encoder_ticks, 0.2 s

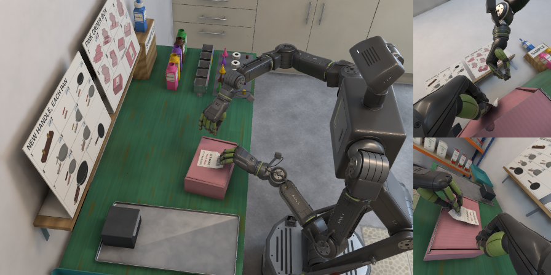R joints 76 43 -77 94 85 -50 -7, 544 -95 938, 7 10 -99, 56 82 12, 0, tips 14 42 123, 21 51 126, 4 50 125, -12 51 121, -28 85 109. L joints 8 19 -44 115 -55 -33 68, 494 14 915, 82 -26 -51, -48 17 -86, 0, tips 15 -40 124, 21 -50 126, 4 -49 125, -12 -46 121, -28 -49 109. Torso joints 401. Base. Camera 452 1118 2160, 7 -69 -72, -99 -12 2
2914,2534,1168,3120,3018,1479,1965,0,14,42,123,21,51,126,4,50,125,-12,51,121,-28,85,109,2142,2269,1548,3360,1422,1677,2825,0,15,-40,124,21,-50,126,4,-49,125,-12,-46,121,-28,-49,109,401,0,0,2048

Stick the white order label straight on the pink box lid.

2913,2503,1164,3105,2996,1484,1987,0,15,44,123,21,48,125,4,49,125,-12,52,121,-28,85,109,2172,2302,1531,3370,1504,1667,2796,0,18,-47,122,21,-44,123,5,-46,124,-13,-46,121,-28,-49,109,401,0,0,2048
